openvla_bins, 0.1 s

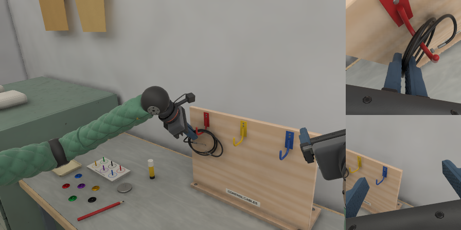R 278 16 448, 32 -29 90, 85 -32 -41, 110. L 71 69 960, 60 54 59, 8 69 -72, 7. Camera 1508, -7 -93 -36

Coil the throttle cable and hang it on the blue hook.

128 128 128 128 128 128 255 126 121 124 128 128 128 0
